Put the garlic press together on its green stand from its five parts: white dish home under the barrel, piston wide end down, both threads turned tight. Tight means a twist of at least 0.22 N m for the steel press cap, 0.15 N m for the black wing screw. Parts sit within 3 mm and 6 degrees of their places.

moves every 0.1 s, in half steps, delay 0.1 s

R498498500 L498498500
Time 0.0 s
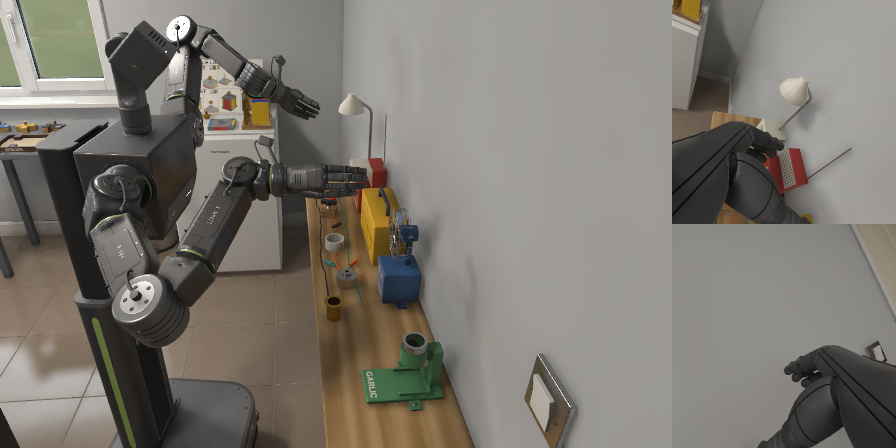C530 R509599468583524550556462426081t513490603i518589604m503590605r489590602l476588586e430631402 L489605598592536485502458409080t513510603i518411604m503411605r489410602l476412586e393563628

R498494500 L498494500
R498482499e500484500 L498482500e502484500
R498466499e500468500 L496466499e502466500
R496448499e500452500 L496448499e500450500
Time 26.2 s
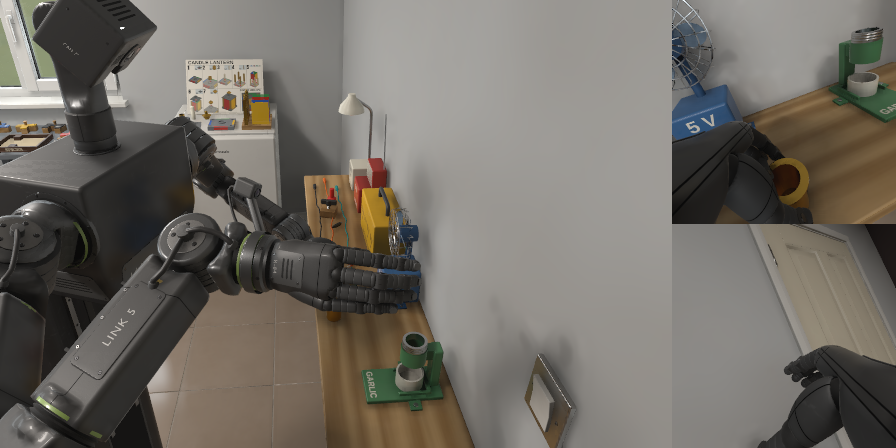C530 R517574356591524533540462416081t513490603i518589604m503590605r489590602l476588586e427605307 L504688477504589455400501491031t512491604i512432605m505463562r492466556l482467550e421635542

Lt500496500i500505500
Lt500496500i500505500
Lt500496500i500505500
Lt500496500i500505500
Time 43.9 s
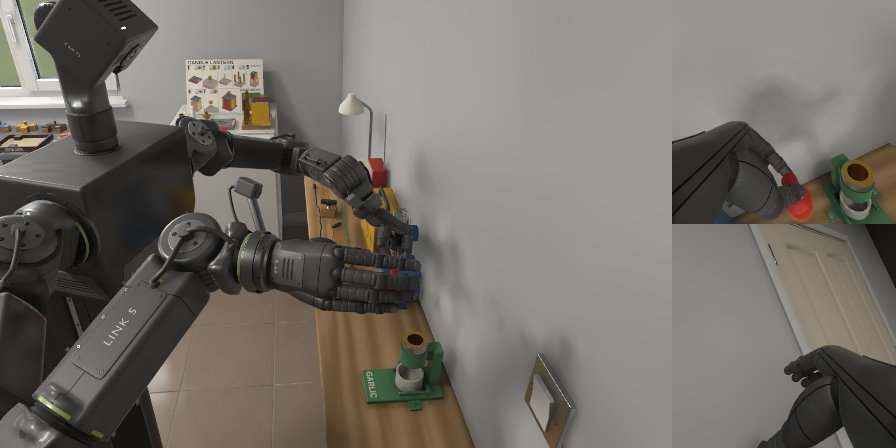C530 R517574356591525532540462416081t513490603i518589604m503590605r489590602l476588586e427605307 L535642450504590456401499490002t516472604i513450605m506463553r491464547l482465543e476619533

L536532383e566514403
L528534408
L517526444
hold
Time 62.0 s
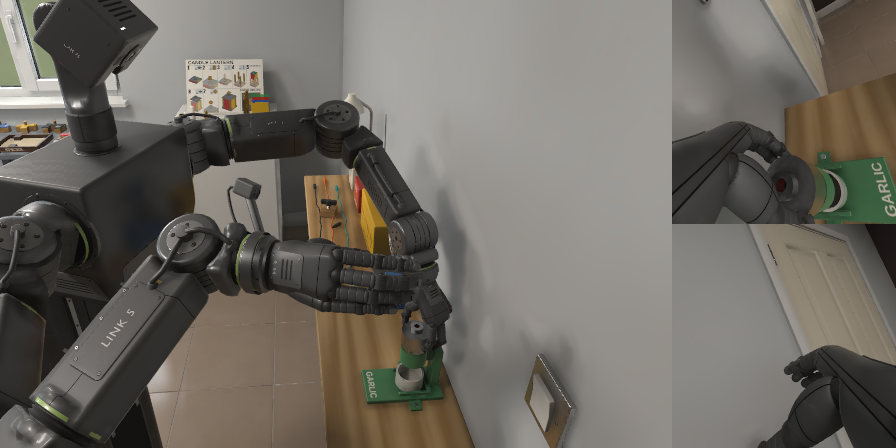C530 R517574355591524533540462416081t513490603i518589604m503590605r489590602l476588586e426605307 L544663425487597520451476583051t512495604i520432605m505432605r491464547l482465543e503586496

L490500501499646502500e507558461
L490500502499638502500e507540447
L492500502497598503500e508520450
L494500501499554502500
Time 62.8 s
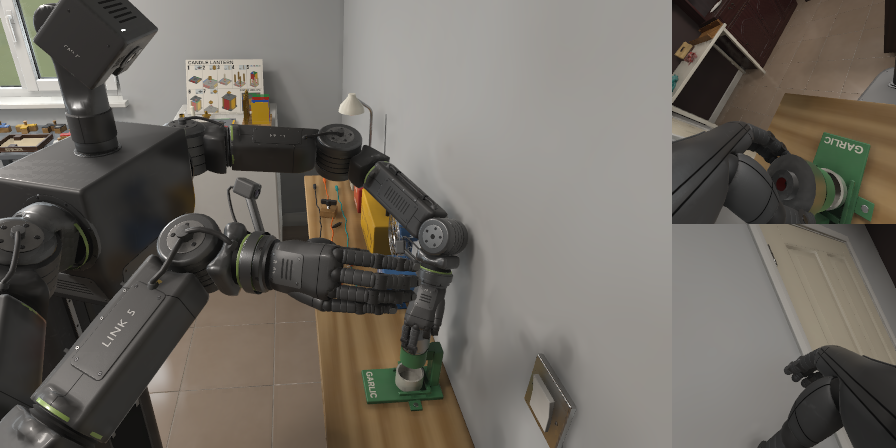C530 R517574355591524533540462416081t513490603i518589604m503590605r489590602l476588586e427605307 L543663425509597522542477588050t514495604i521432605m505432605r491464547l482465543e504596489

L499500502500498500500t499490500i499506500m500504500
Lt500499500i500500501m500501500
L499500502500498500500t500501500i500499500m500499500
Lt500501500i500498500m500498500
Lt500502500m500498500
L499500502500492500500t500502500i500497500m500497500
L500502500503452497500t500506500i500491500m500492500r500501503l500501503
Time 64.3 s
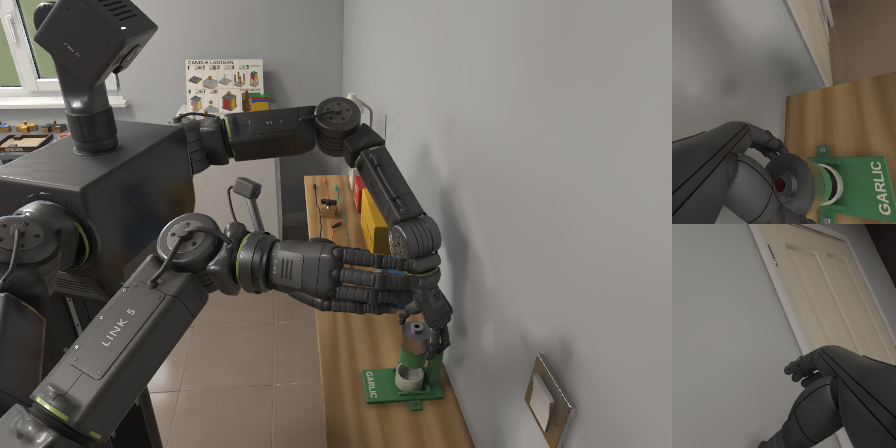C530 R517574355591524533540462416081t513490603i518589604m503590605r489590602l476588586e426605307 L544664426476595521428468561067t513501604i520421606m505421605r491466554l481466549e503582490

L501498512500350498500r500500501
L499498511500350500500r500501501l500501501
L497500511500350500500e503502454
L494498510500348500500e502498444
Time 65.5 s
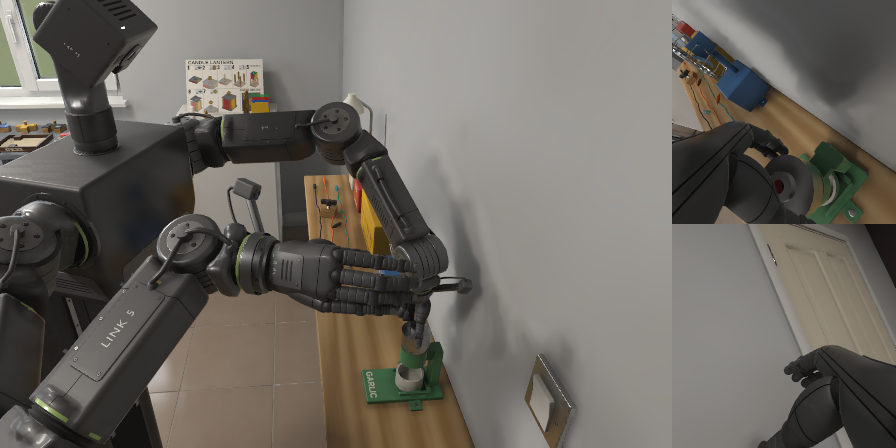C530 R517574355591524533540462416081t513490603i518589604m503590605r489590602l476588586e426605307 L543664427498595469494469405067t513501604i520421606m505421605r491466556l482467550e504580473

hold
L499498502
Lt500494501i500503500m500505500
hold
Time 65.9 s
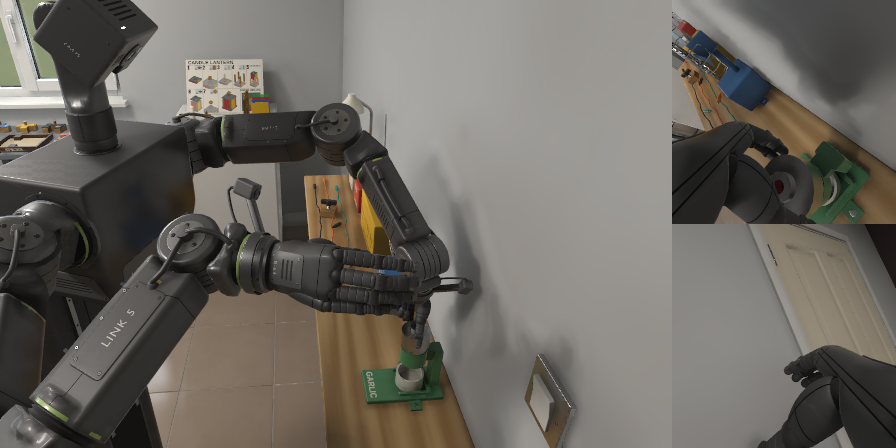C530 R517574355591524533540462416081t513490603i518589604m503590605r489590602l476588586e426605307 L543664427497595469494469405067t513501604i520421606m505421605r491466556l482467550e504581473

Lt500495500m500505500
Lt500502500i500503500m500505500
Lm500505500
Lt500502500i500503500m500505500
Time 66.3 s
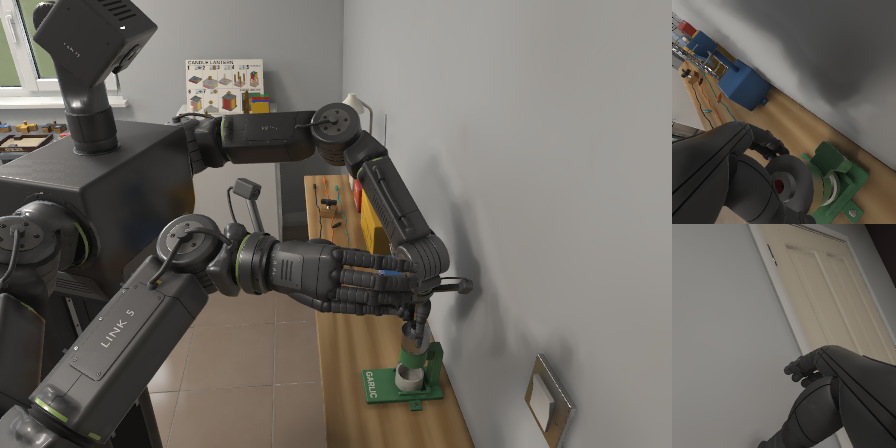C530 R517574355591524533540462416081t513490603i518589604m503590605r489590602l476588586e426605307 L543664427497595469494469405059t513498605i520425606m505428605r491466556l482467550e504581473

Li500503500m500502500
Lt500501500m500500499
Li500503500m500499500
Li500503500
Lt500501500
Li500503500
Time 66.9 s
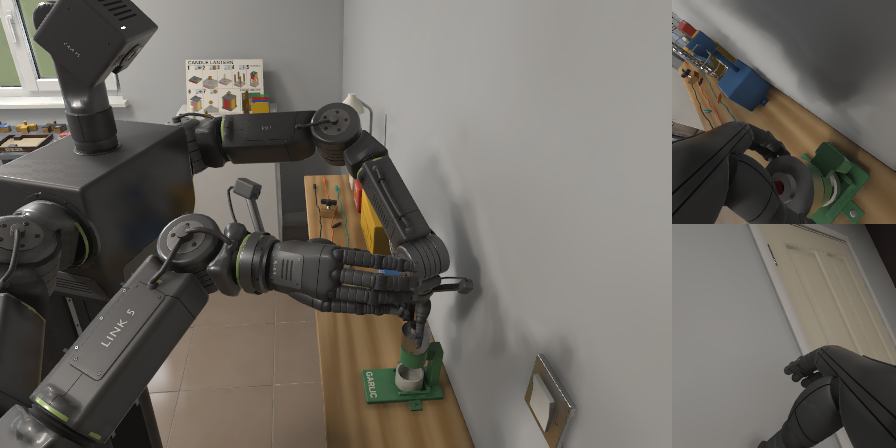C530 R517574355591524533540462416081t513490603i518589604m503590605r489590602l476588586e426605307 L543664427497595469494469405059t512501605i520430606m505428606r491466556l482467550e504581473

Lt500497500i500500499m500502499
Lt500489501i500504500m500506499r500500498l501499498
Lt501482500i499507499m500509498l501500498
Lt501483500i499508500r500500497
L499498502500526500500t501483499i499509499m500510498l501500498
L502500501500572500500r500500498
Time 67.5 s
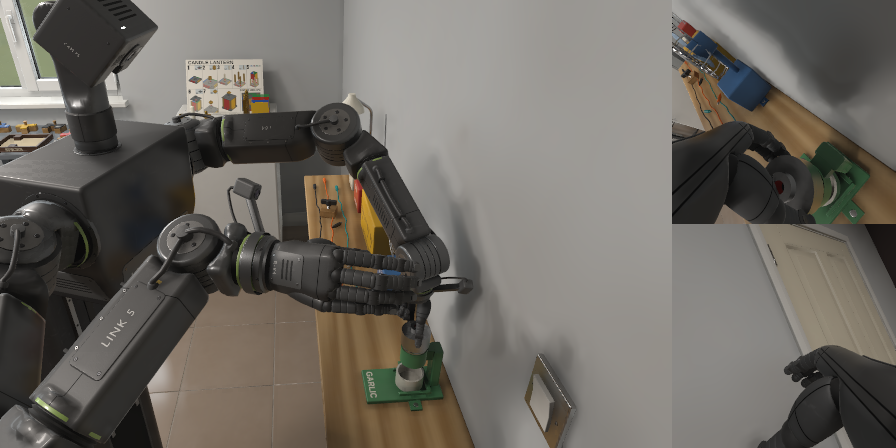C530 R517574355591524533540462416081t513490603i518589604m503590605r489590602l476588586e426605307 L543664427497595469493469405053t513496605i520431605m505430605r492466553l482467548e504580473

L506500499500614500500t500483499r500500498l500500498e498486525
L505500497498636499500t499483499r500500498l500500498
L505500495498644500500
L502500493498646500500r500500498l500500498e502512555
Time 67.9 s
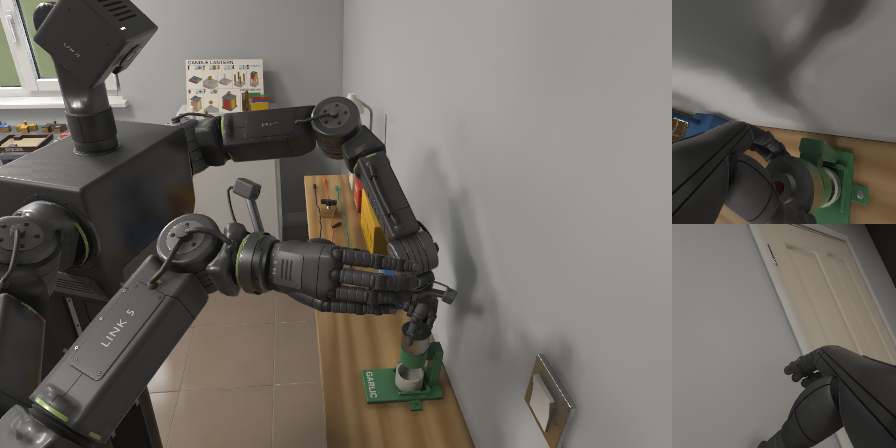C530 R517574355591524533540462416081t513490603i518589604m503590605r489590602l476588586e426605307 L544664427479595477438469428052t514496605i519431605m505431605r492467551l482467546e504579476

L502500493500646500500
L500500492498646499500
L498498492498646499500t498483499m500509499r500499498l500499499e499518544
L494500493498646500500e499522535
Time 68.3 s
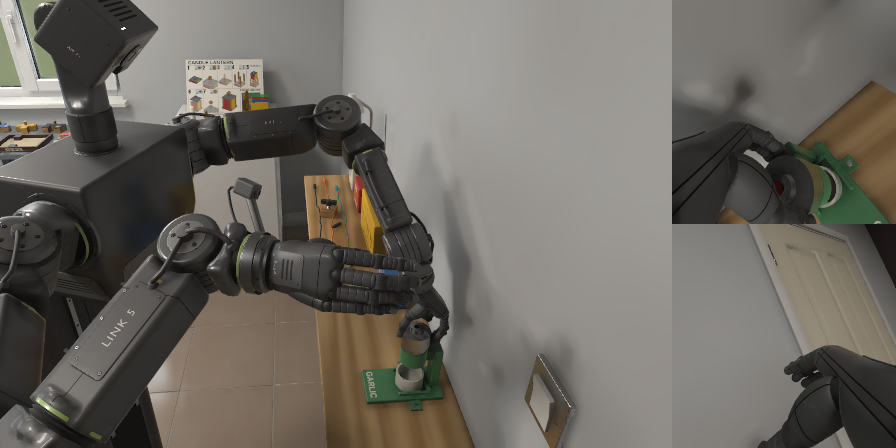C530 R517574355591524533540462416081t513490603i518589604m503590605r489590602l476588586e426605307 L544664426469595498406469489052t513496605i519431605m505431605r492467549l482467544e504580485

L492500494500648500500e499530529
L493500496500648500500e501540520
L491500498498646500500
L492500500498646500500
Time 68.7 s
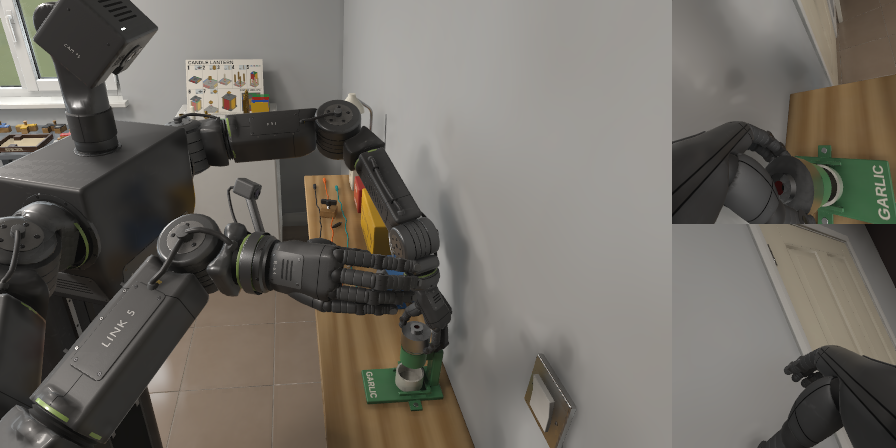C530 R517574355591524533540462416081t513490603i518589604m503590605r489590602l476588586e426605307 L544664425478595523431468565053t513496605i520431605m505431605r492466548l482466544e503584491

L490500501499646502500i500508499r500499499l500499499
L490500502499648502500e503548472
L489500505500648502500e504532458
L489500507500648502500e504524450
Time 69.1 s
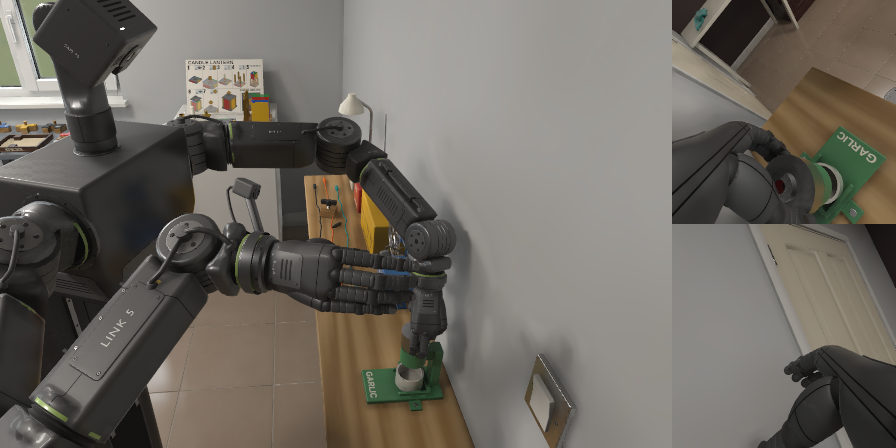C530 R517574355591524533540462416081t513490603i518589604m503590605r489590602l476588586e426605307 L543664425503595531504468595053t514496605i520431605m505431605r492465547l482465543e504593491

L489500507500648502500e505502437
L490502509500648502500e505482429
L494500510500646502500e502466425
L497500511502646501500e499468430
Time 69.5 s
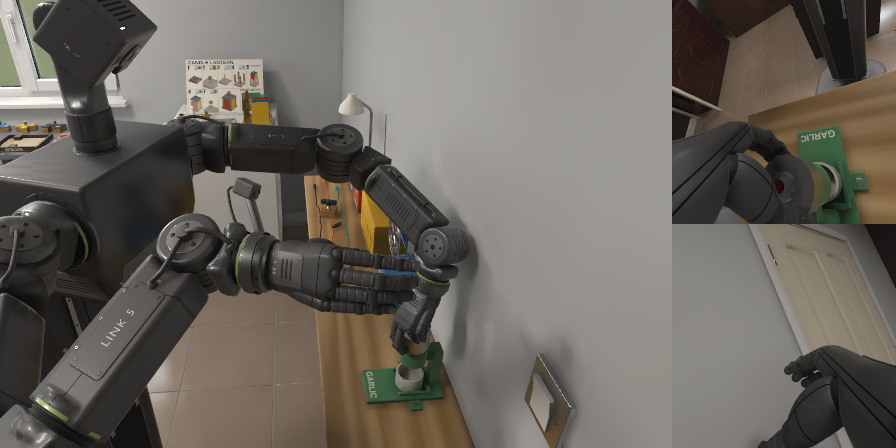C530 R517574355591524533540462416081t513490603i518589604m503590605r489590602l476588586e426605307 L542664426527595515581469550052t513496605i521431605m505431605r492465547l481465543e504594482

Re500498498 L499500511502620501500e498478445
L498500507502576501500
L499498504
hold
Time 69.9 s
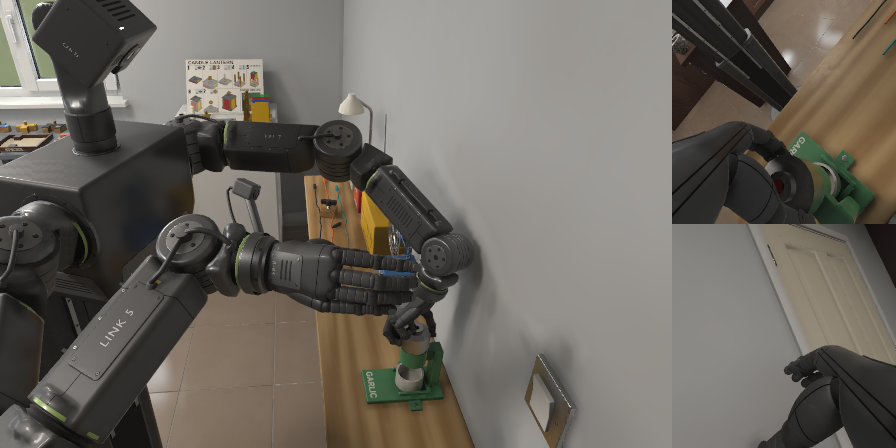C530 R517574355591524533540462416081t513490603i518589604m503590605r489590602l476588586e426605307 L542664426531595497595469494052t513496605i521431605m505430605r492465547l481465543e504589474

hold
hold
L498500500500498498500t499488500i499507500m500508499r500499500
L498500500500496498500t500496500i500502500m500503500
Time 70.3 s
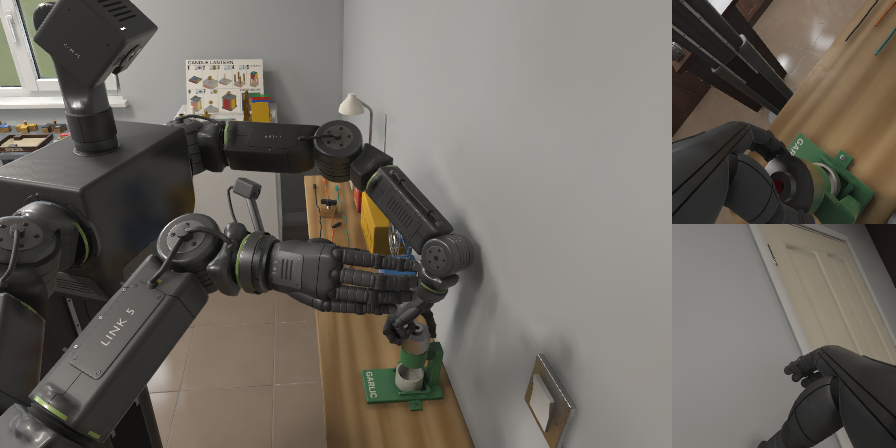C530 R517574355591524533540462416081t513490603i518589604m503590605r489590602l476588586e426604307 L542664426530595496595470490052t513496605i521431605m505430605r492465547l481465543e504589473

Lt500501500i500499500m500499500r500501500
Lt500501500i500499500m500499500r500501500
Lt500502500i500498500m500498500
L498498500500492500500t500502500i500498500m500498500
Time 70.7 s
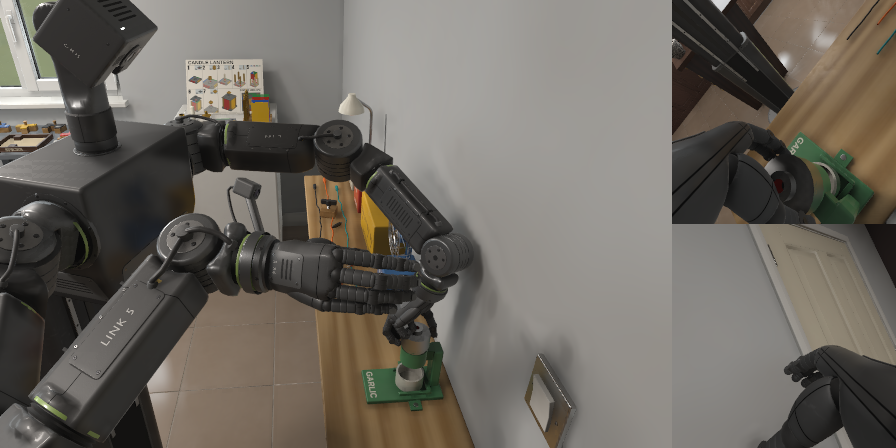C530 R517574355591524533540462416081t513490603i518589604m503590605r489590602l476588586e426604306 L542664426531595496595469491056t513497605i521429605m505428605r492465547l481465543e504589473

L498498499502452500500t500505500i499493500m500493500r500500501l500500501
L497498497502408500500t500503500i499491500m500493500r500501503e502500514
Re502508501 L499498494502374500500t500501500i499494500m500495500l501502504
L500498494500360500500r500501506l500501503
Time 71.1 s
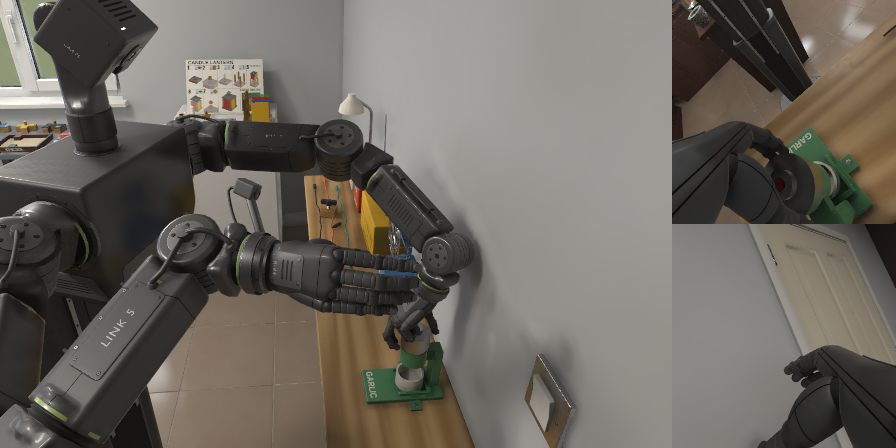C530 R517574355591524533540462416081t513490603i518589604m503590605r489590602l476588586e426604306 L542665426531595507593469521068t513501605i520421605m505422605r492466549l481465544e504589474

L503498495498354500500i500501500l501501505
L505496497498352500500
L507496496498352500500r500500502l501501503
L508498498498354500500l500500501e495478538
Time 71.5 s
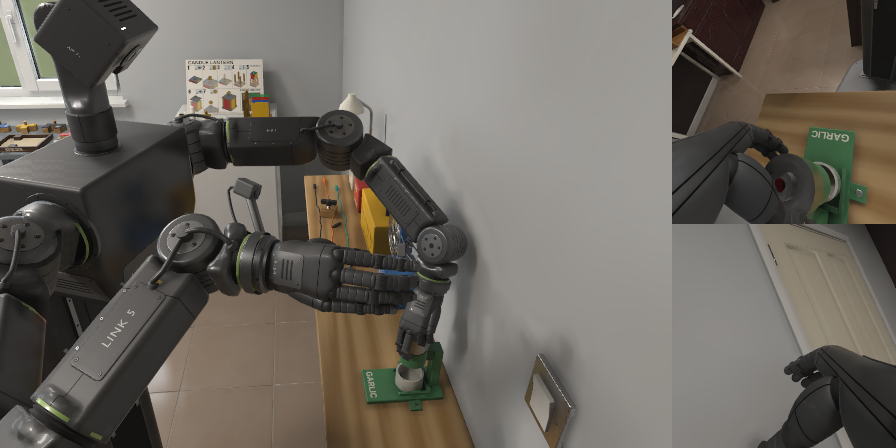C530 R517574355591524533540462416081t513490603i518589604m503590605r489590602l476588586e426605307 L543664425515595528545468583067t513501605i520421605m505421605r492467554l482467549e504587481

L508498500498354499500l500500501e496482534
L507498502498354499500e496492534
L505498505498352499500r500500501e497496528
L506498507498352499500e498496515
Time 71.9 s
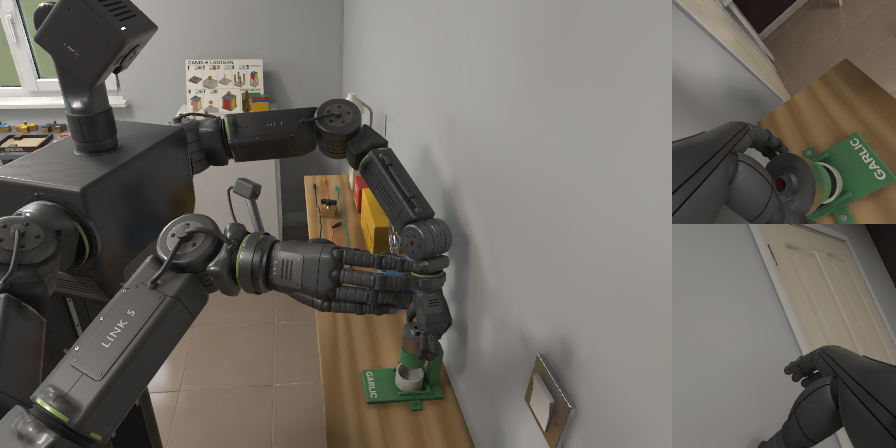C530 R517574355591524533540462416081t513490603i518589604m503590605r489590602l476588586e426605307 L544665425489595530466468588067t513501605i520421605m505421605r492467555l482467550e504583488

L506498507498352499500e499500504
L504498509498352499500e501492487
L502498510500352498500e502492475
L501498510500352498500e503504472
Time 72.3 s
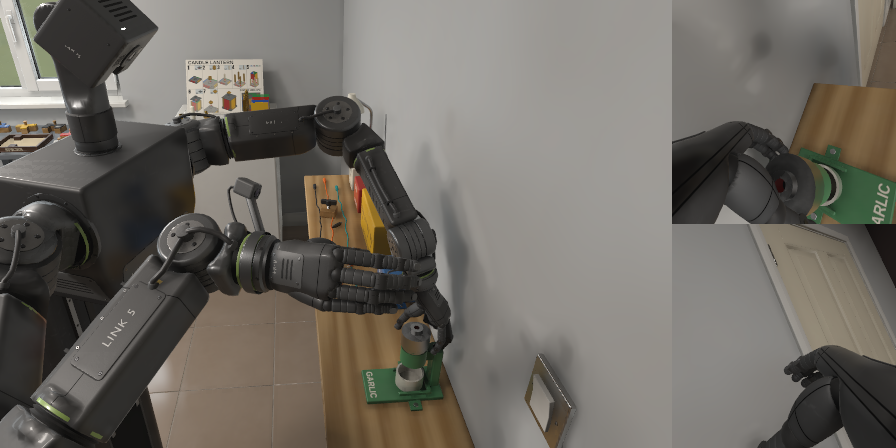C530 R517574355591524533540462416081t513490603i518589604m503590605r489590602l476588586e427605307 L544665426470595510411468532067t513501605i520421605m505421605r492467556l482467550e503582490

L499498511500352498500
L497498511500352500500e504508458
L492498510500352500500e503502448
L490498509500352500500e502498442
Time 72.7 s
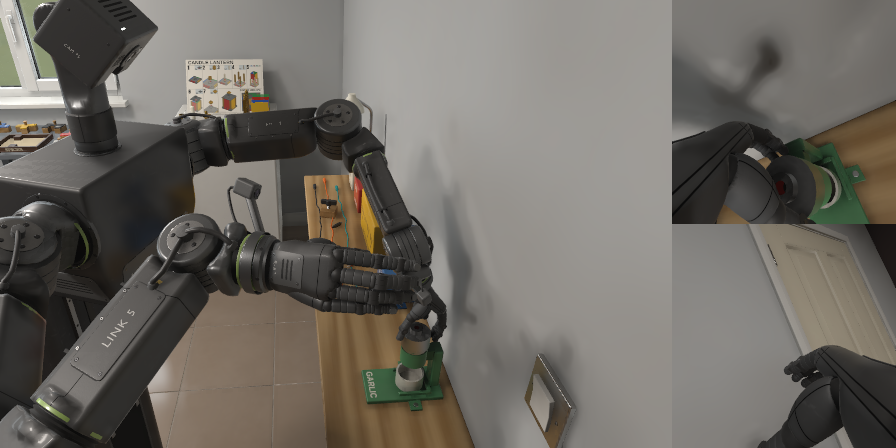C530 R517574355591524533540462416081t513490603i518589604m503590605r489590602l476588586e427605307 L544664427472595487413469462067t513501605i520421605m505421605r492467556l482467550e504582485

L487498507502352500500e499498440
L487500505502360501500e496494437
L490498502502400501500e495490448
Le496494468
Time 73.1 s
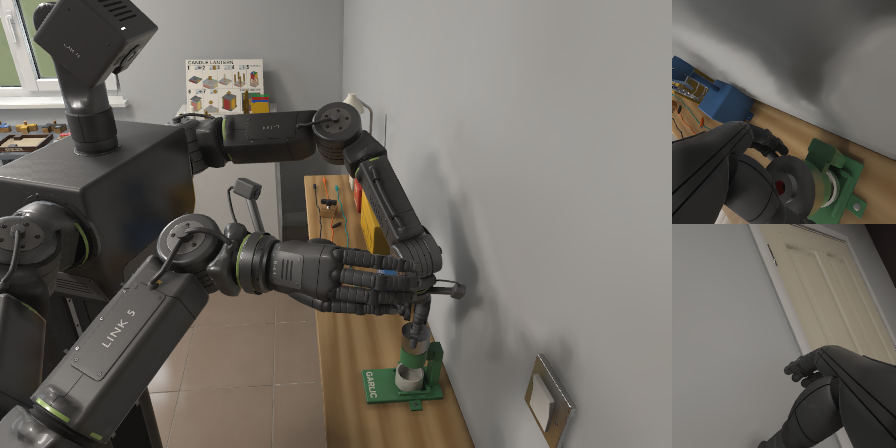C530 R517574355591524533540462416081t513490603i518589604m503590605r489590602l476588586e427605307 L543665427494595469481469407067t512501605i520421605m505421605r492467556l482467550e504581476

L497498503500482500500
hold
hold
hold
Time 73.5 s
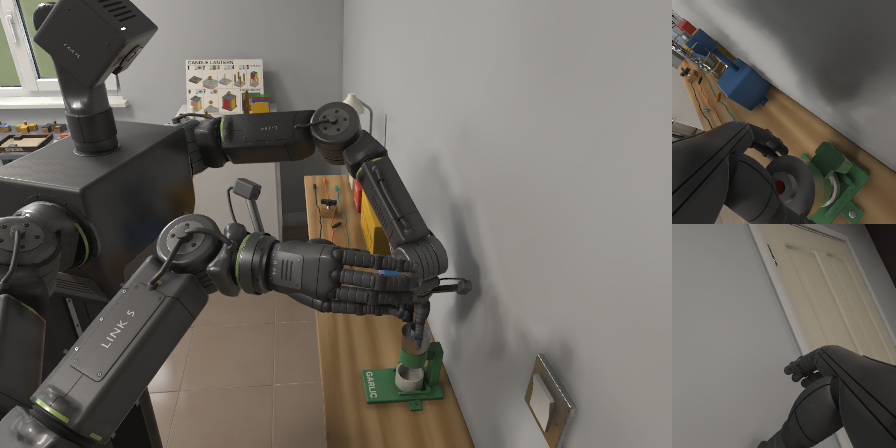C530 R517574355591524533540462416081t513490603i518589604m503590605r489590602l476588586e427605307 L543664427498595469494469405067t512501605i520421605m505421605r492467556l482467550e503580472

L498498500t500496500i500506500m500505500
hold
Lt500496500i500505500m500505500
Lt500496500i500506500m500505500
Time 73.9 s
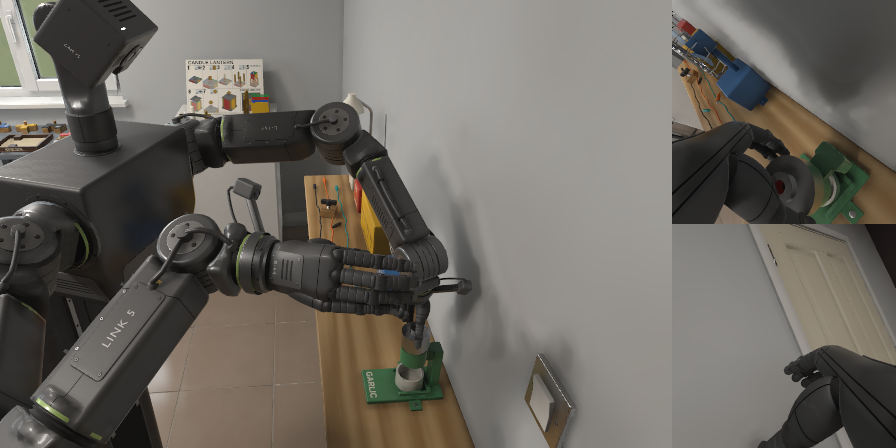C530 R517574355591524533540462416081t513490603i518589604m503590605r489590602l476588586e427605307 L543664427498595469494469405060t513498605i520426605m505425605r492467556l482467550e503580472

Lt500501500m500505500
Lt500502500i500505500m500505500
Li499500500m500505500
Lt500493500i499503500m500502499r500500499
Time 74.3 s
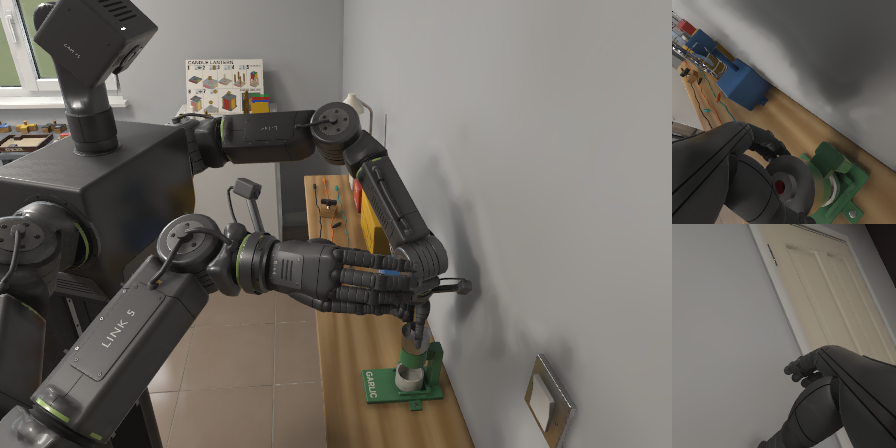C530 R517574355591524533540462416081t513490603i518589604m503590605r489590602l476588586e427605307 L543664427498595469494469405056t513499605i520430605m505430605r492467556l482467550e503580472

Lt501485500i499506500m500505499r500500498l500500498
Lt501479499i500509499m500508498r500500497
L500500502500526500500t501482499i500509499
L504500501500572500500t501481499i499511499m500510498r500500497l501500498
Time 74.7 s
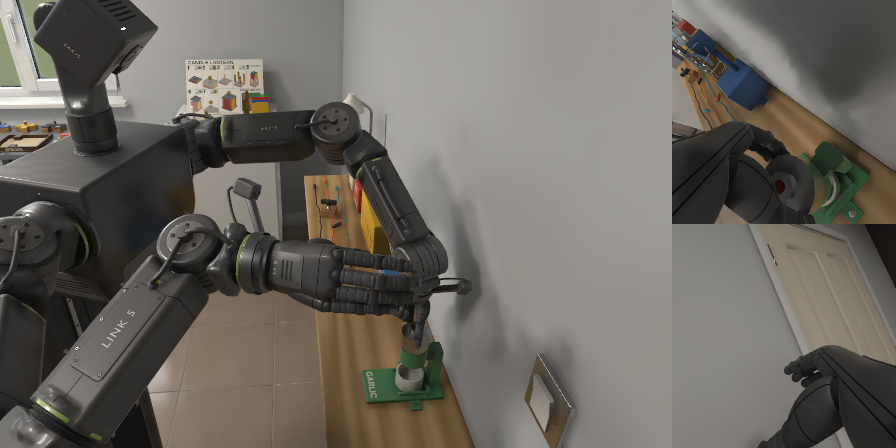C530 R517574355591524533540462416081t513490603i518589604m503590605r489590602l476588586e427605307 L543664427498595469493469405053t513496605i520430605m505430605r492467553l482467548e503580472

L506500500500614500500e500488525
L508500498498636500500r500500498l501500498
L505500497498644500500r500500498l500500498e503508553
L505500495498646500500e503530569
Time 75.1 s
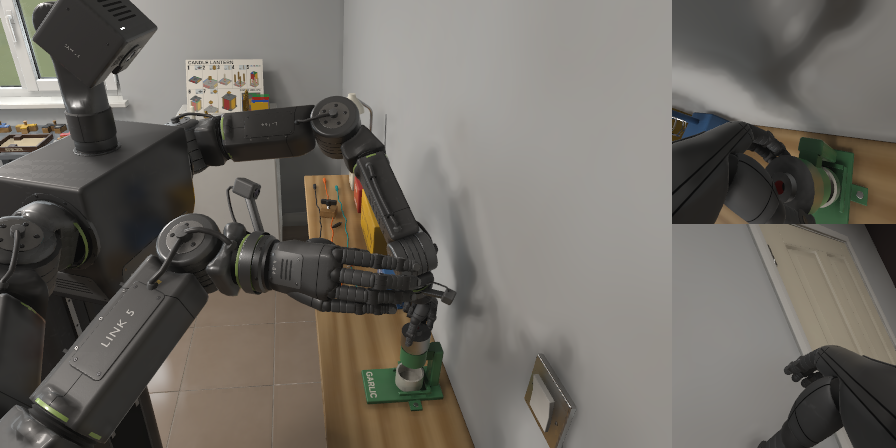C530 R517574355591524533540462416081t513490603i518589604m503590605r489590602l476588586e426605307 L544664427479595476438469428052t513496605i520431605m505431605r492467551l483467546e503578476

L502500493500648498500r500500498l500500498
L500500492500648498500
L498500492500648498500e498520542
L496500491498648500500t499481498r499499499l500499499e498524533
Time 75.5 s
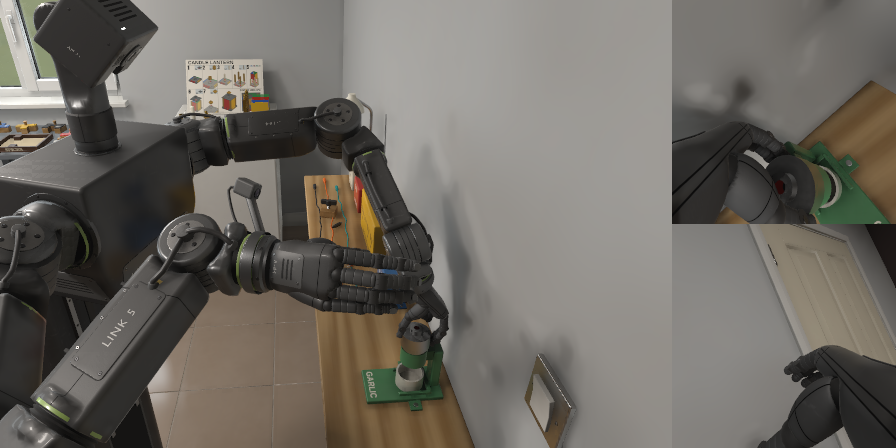C530 R517574355591524533540462416081t513490603i518589604m503590605r489590602l476588586e427605307 L544665426469595501405469500052t513496605i520431605m505431605r492467549l482467544e504582487

L494500493498646500500e500528523
L492500494498646500500
L491500496498648500500
L489500499498648500500t499481499r500499499l500499499
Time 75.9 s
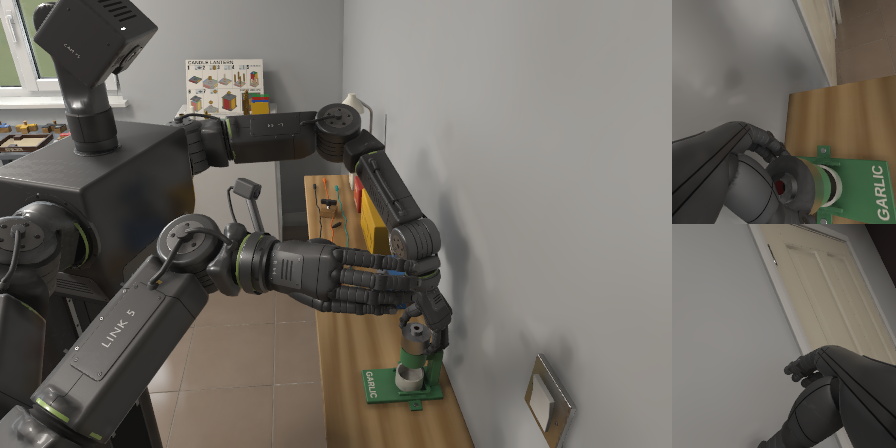C530 R517574355591524533540462416081t513490603i518589604m503590605r489590602l476588586e427605307 L544665425479595524439468572052t513496604i520431605m505431605r491466548l482466543e504586492

L489500499500648500500e503546479
L488500501500648500500e504540466
L488500503500648500500e505528453
L489500505499648502500e503524448
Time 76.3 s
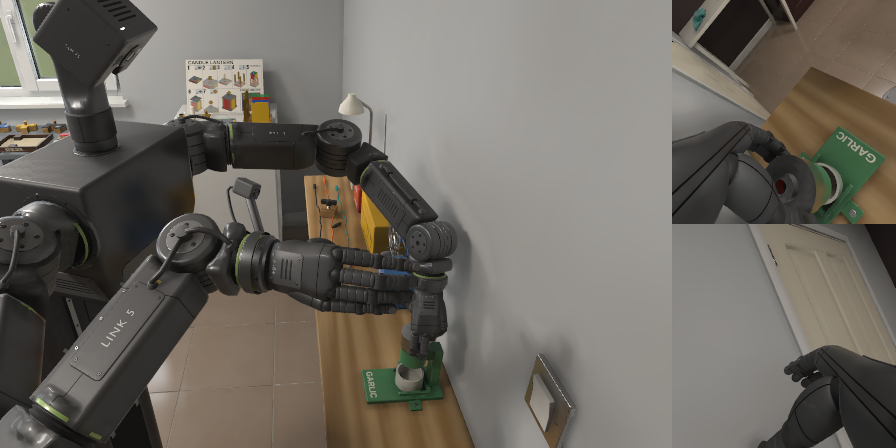C530 R517574355591524533540462416081t513490603i518589604m503590605r489590602l476588586e427605307 L543665425502595532505468595052t514496605i520431605m505431605r492465547l482465543e504594490

L489500507500650502500t497481499r500499500e501502440
L490500509500650502500e503476429
L492500510500638502500e502458427
L494500510502616500500e499464440
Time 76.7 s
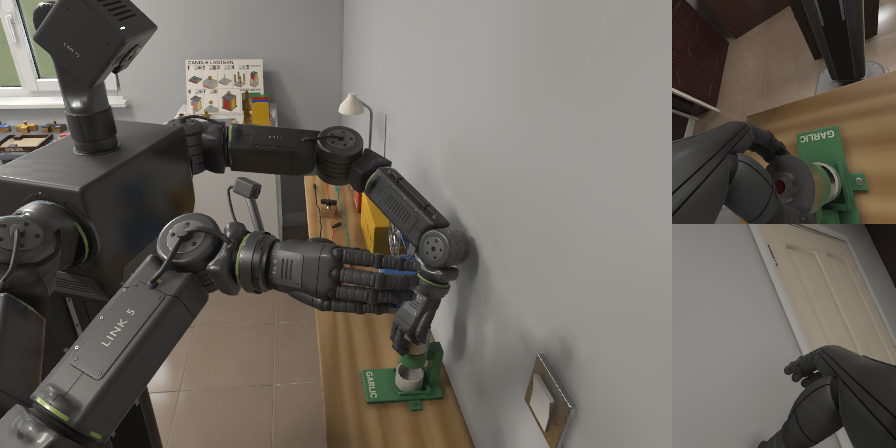C530 R517574355591524533540462416081t513490603i518589604m503590605r489590602l476588586e427605307 L542665425527595516582469549052t513496605i520431605m505431605r492464547l482465543e504595482

L496498509502594500500e501482454
L498498509502576500500t495481498m501508499e499492465
L500498506502556500500e498496476
L499500504502534500500t489482498i500510499
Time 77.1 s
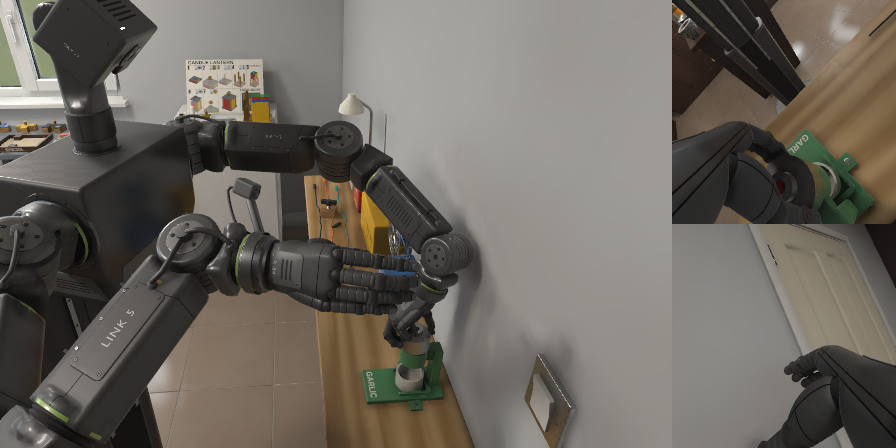C530 R517574355591524533540462416081t513490603i518589604m503590605r489590602l476588586e427605307 L542665426531595499595469500051t519495605i519431605m504431605r492464547l482465543e504590475

Lt487483498m502509498
hold
Lt485483498
hold
Lt493488499i501508499m501507499
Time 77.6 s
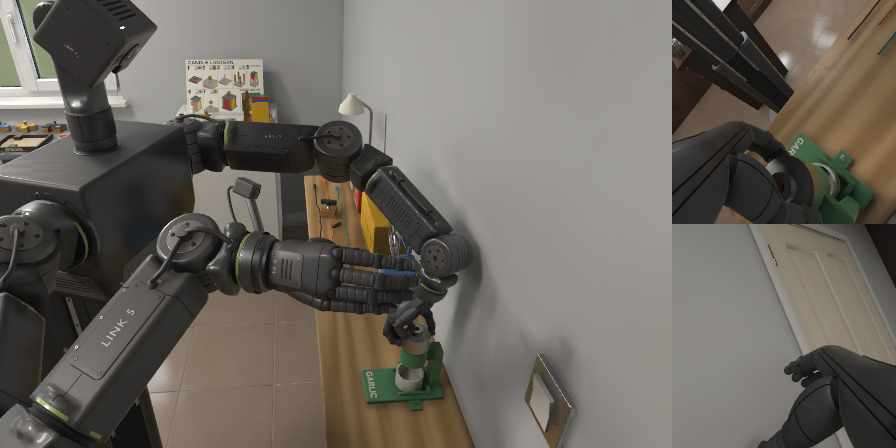C530 R517574355591524533540462416081t513490603i518589604m503590605r489590602l476588586e427605307 L542665426531595496595469491051t519495605i519431605m505431605r492464547l482465543e504590474

L498500500t496496500i500503500m500502500
L498498500502502500500t500501500i500499500m500499500
Li500498500m500498500
L499494502t499502500i500498500m500498500
L499474502t499502500i500498500m500498500e497478497
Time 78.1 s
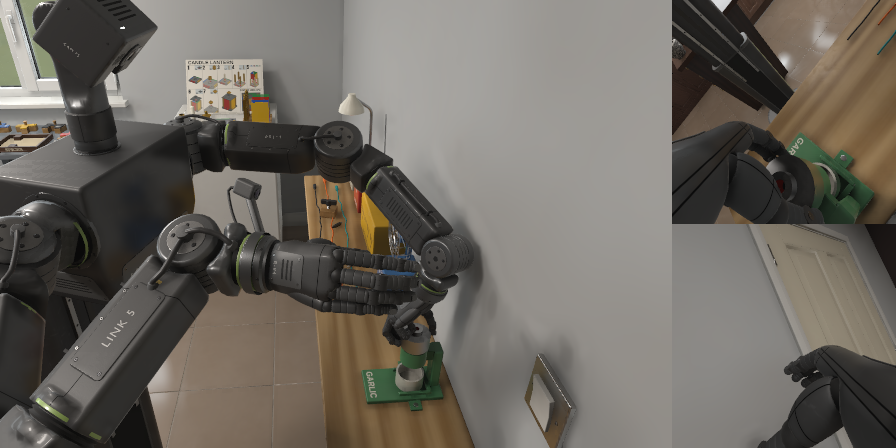C530 R517574355591524533540462416081t513490603i518589604m503590605r489590602l476588586e426605307 L542665426530595497595469491055t520497605i519429605m504429605r492464547l482465543e504590473

L495450505500498500500t498506500i500493500m500493500r500500501l500501501e497458503
L486430518498490500500t496505500i500492500m501492500r500502503e496440526
L474420537499476502500t495502500i500495500m501494500r500501505l500502504e495434553
L456422569499456502500t495499500r500501503
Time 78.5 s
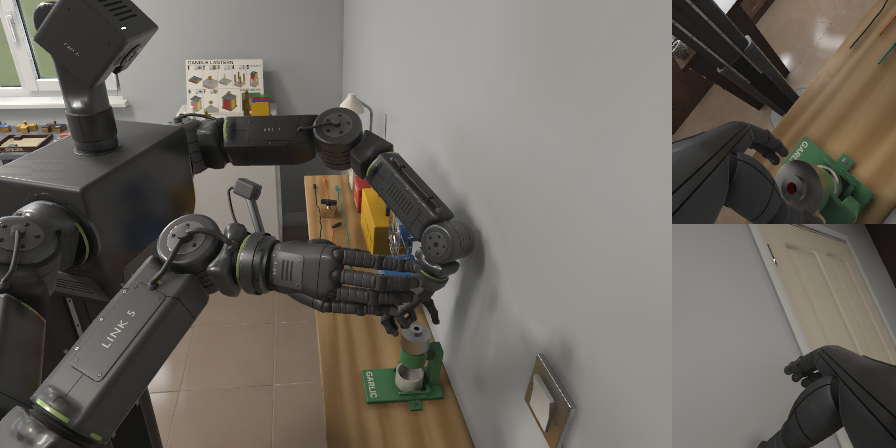C530 R517574355591524533540462416081t513490603i518589604m503590605r489590602l476588586e426605307 L541657427531595497595469494067t517502605i519421605m505422605r492466549l482466544e504583475

L440428598499438504500r500500502
L429436619500424506500r500500502l500499503e460438652
L427442628498418509500l500500503e445448656
L429450627498414509500t499500500l500500502
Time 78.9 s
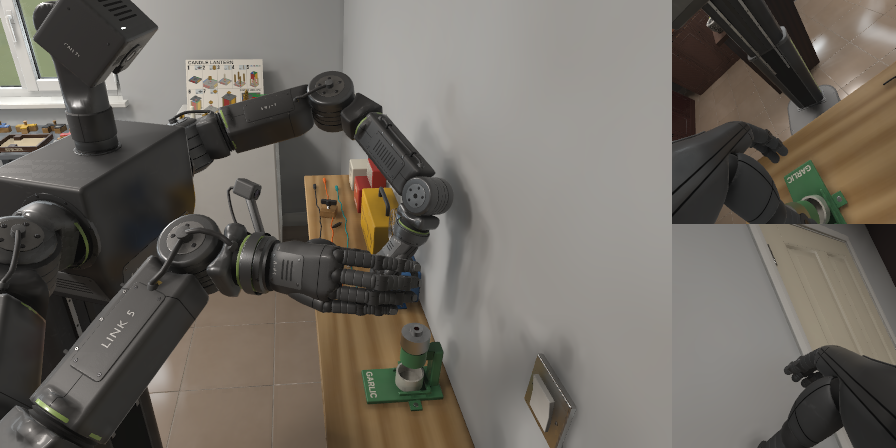C530 R517574355591524533540462416081t513490603i518589604m503590605r489590602l476588586e426605307 L532645444529596507592470527067t513501605i519421605m505421605r492466552l482467548e500571495

L432458623498412509500r500500502e420494657
L437464619498410507500l501500501e410526657
L443468616496410507500e400546649
L447472615495410505500r500500501e389560638
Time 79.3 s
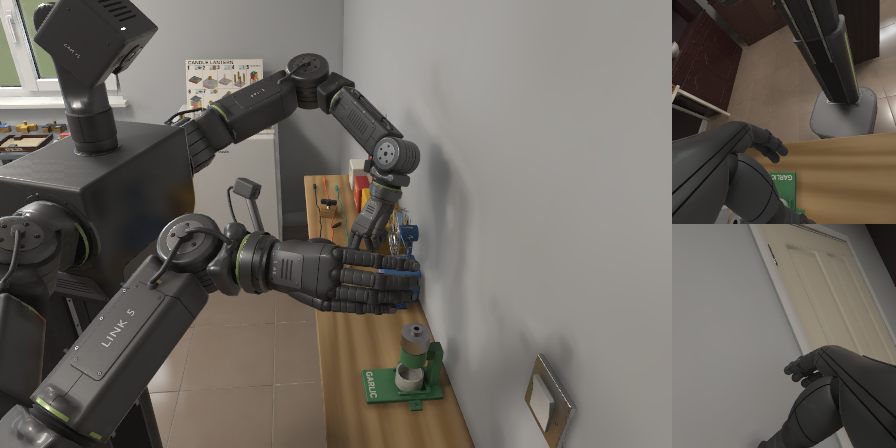C530 R517574355591524533540462416081t513490603i518589604m503590605r489590602l476588586e426605307 L521638465519597517567474569067t513501605i519421605m505421605r492466555l482467549e487568523

L451476614495410505500e380572621
L452480611495410505500
L456482610495410503500
L458484610495410503500
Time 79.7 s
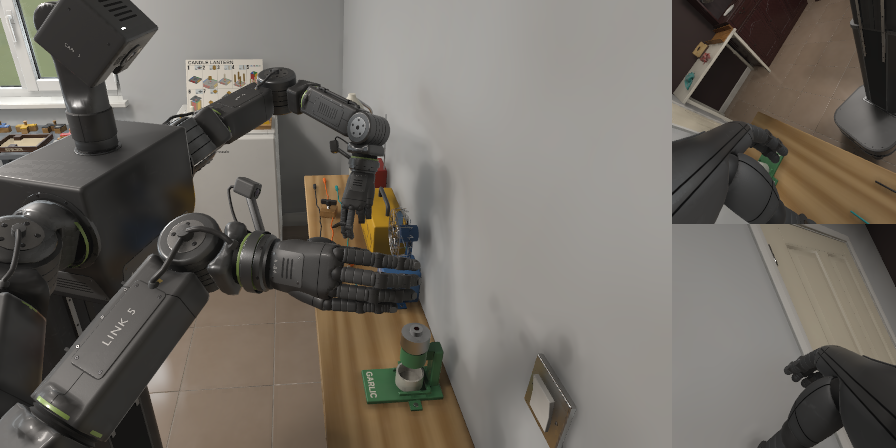C530 R517574356591524533540462416081t513490603i518589604m503590605r489590602l476588586e426605307 L513633484506598520524479595067t513501605i519421605m505421605r492466555l482467550e467579545

L462488609494410501500e372598549
L464492610494410501500i501500500e374578532
L465494614496410501500e373548522
L468496616498410500500e377526513
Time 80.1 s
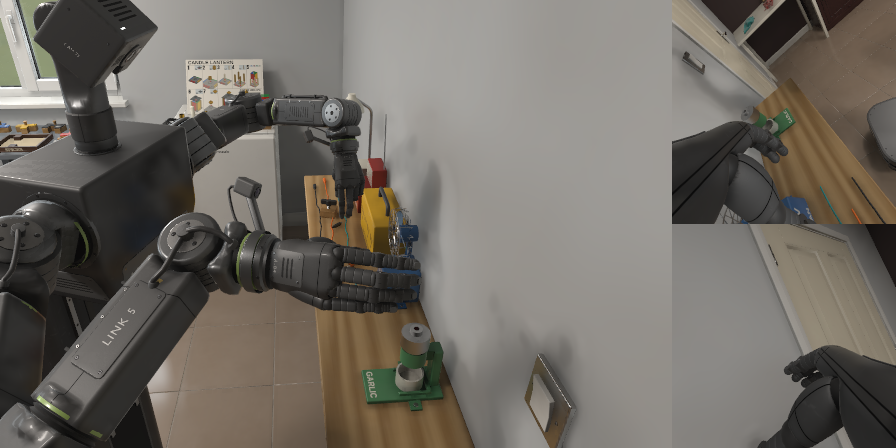C530 R517574356591524533540462416081t513490603i518589604m503590605r489590602l476588586e427605307 L507632499497599517480483596067t513501605i520421605m505421605r492466555l482467550e445596555

L470498617498410499500e378504506
L472502617497410497500e385482501
L474506618499410496500e392462497
L476508617499410496500e405458491
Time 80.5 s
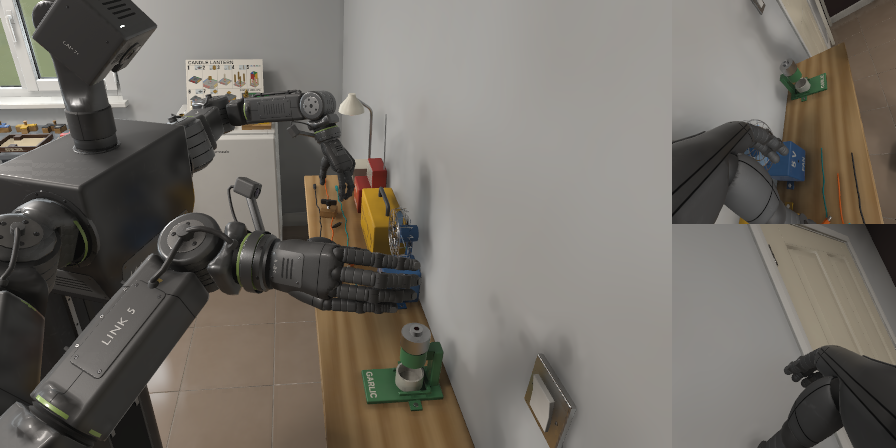C530 R517574356591524533540462416081t513490603i518589604m503590605r489590602l476588586e426605307 L502632521490599509429486569067t513501605i520421605m505421605r492466555l482467550e424599556

L480508617499410496500e420470487
L482512616499412494500e430488485
L483516618500412494500e445494485
L485522619500412494500e453498487
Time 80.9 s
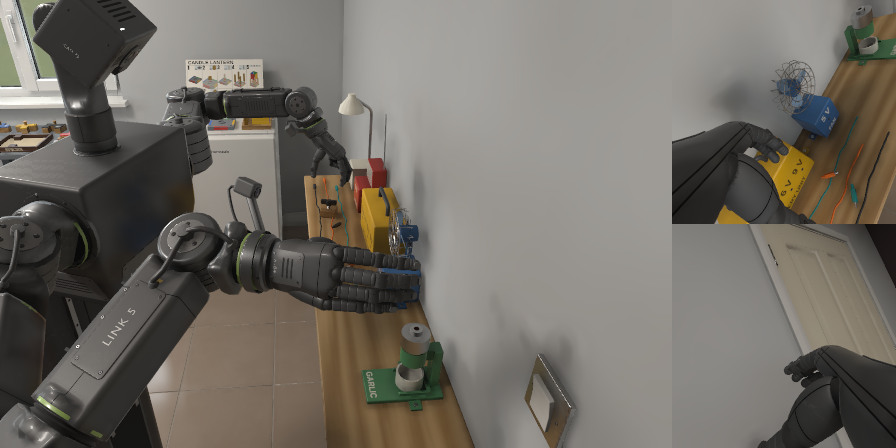C530 R517574356591524533540462416081t513490603i518589604m503590605r489590602l476588586e427605307 L499633538489599503406489531067t513501605i520421605m505421605r492466555l482467550e409594555

L486526621502410493500e466496490
L487530621503410495500e482498494
L490532622503410495500e498502499
L493536626505412495500
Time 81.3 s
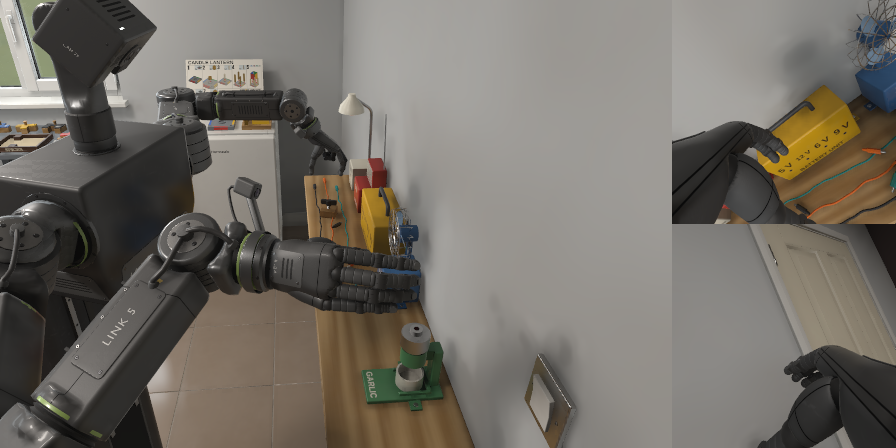C530 R517574356591524533540462416081t513490603i518589604m503590605r489590602l476588586e427605307 L497638561492600497404492473067t513501605i520421605m505421605r492466555l482467550e403594553

L496542629505412495500
L497550633507412494500
L499558634507410496500e553512513
L502568636507412496500e570516515
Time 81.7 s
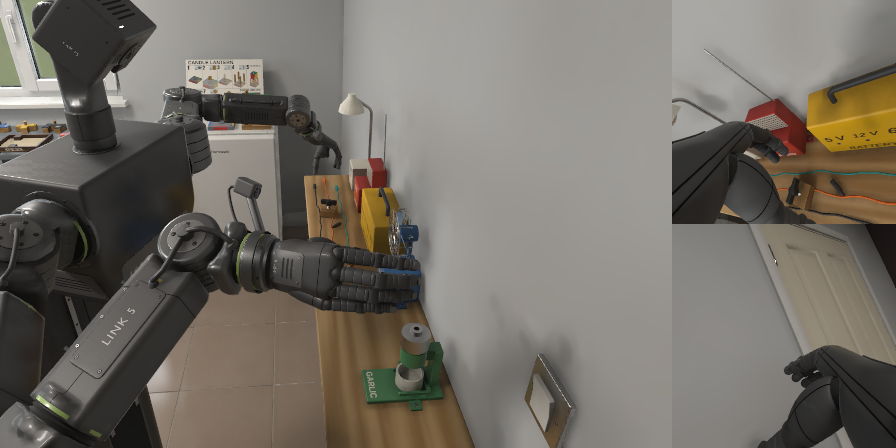C530 R517574356591524533540462416081t513490603i518589604m503590605r489590602l476588586e427605307 L497645580496600496425495434067t513501605i520421605m505421605r492466555l482467550e406594554

L504578631508418498500e586514515
L505584608508430498500e590512512
L503580578506444499500e580510506
L501554545506464499500
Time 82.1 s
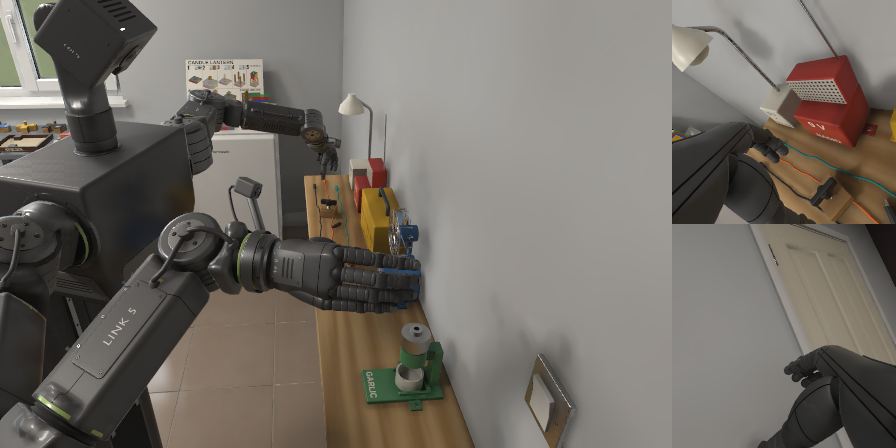C530 R517574356591525533540462416081t513490603i518589604m503590605r489590602l476588586e427606307 L498658602499600497464497407067t513501605i520421605m505421605r492466555l482467550e419596556

hold
hold
hold
hold
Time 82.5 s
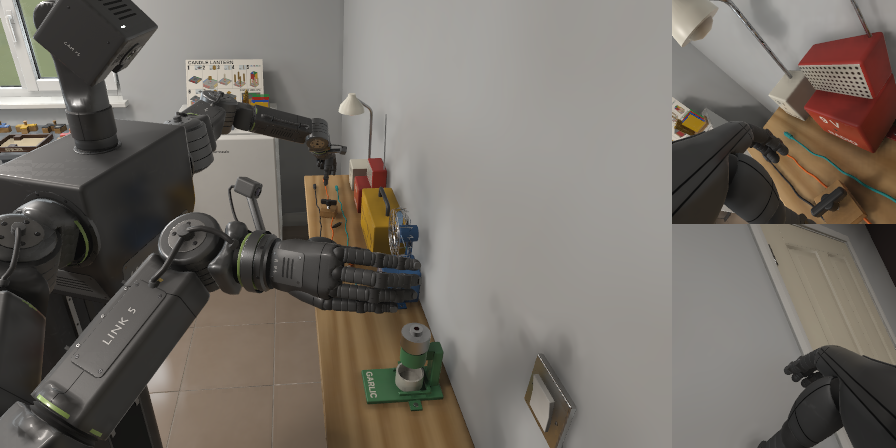C530 R517574356591525533540462416081t513490603i518589604m503590605r489590602l476588586e426605307 L498664608500600500479500402067t513501605i520421605m505421605r492466555l482467550e426597557

hold
hold
hold
L497498495
